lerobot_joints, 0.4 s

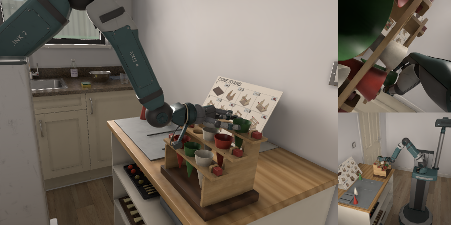R joints 102 38 117 -62 -85, -105 -637 233, -75 -66 -10, 66 -75 4, 34, tips 15 13 125, 15 80 126, 7 43 73. Torso joints 722. Base. Camera -593 -130 473, 83 -47 -31, -48 -88 4
{"j1.pos": 101.7, "j2.pos": 38.1, "j3.pos": 116.5, "j4.pos": -61.7, "j5.pos": -84.7, "grip.pos": 35, "thumb_x.pos": 15.5, "thumb_y.pos": 12.9, "thumb_z.pos": 124.9, "index_x.pos": 15.4, "index_y.pos": 80.3, "index_z.pos": 125.6, "middle_x.pos": 6.7, "middle_y.pos": 43.4, "middle_z.pos": 72.8, "t1.pos": 721.7, "forward.pos": 0.0, "left.pos": 0.0, "turn_left.pos": 0.0}

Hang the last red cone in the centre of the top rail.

{"j1.pos": 100.0, "j2.pos": 32.9, "j3.pos": 122.0, "j4.pos": -61.9, "j5.pos": -84.7, "grip.pos": 36, "thumb_x.pos": 15.7, "thumb_y.pos": 12.9, "thumb_z.pos": 124.8, "index_x.pos": 15.4, "index_y.pos": 80.5, "index_z.pos": 125.6, "middle_x.pos": 6.7, "middle_y.pos": 43.4, "middle_z.pos": 73.5, "t1.pos": 721.6, "forward.pos": -0.1, "left.pos": 0.0, "turn_left.pos": 0.0}
